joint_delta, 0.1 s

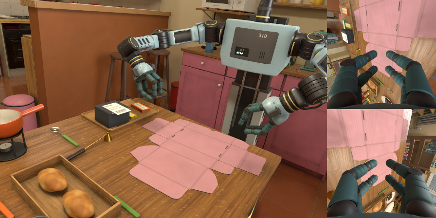R joints 66 51 -63 69 115 -82 -79, 554 -236 195, -1 67 -74, 0 74 67, 16, tips 19 -16 131, 19 16 131, -19 16 131, -19 -16 131. L joints 61 42 -57 76 104 -78 -66, 555 141 194, 0 -67 -74, 0 74 -67, 16, tips 19 16 131, 19 -16 131, -19 -16 131, -19 16 131. Torso joints 691. Base. Camera 1305 266 521, -79 -47 -39, -55 83 10

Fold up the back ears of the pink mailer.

R445470496450486541438500t500500500i500500500m500501500r500500500 L447476491454481543440499t500500500i500500501m500500500r500500500 B500500500
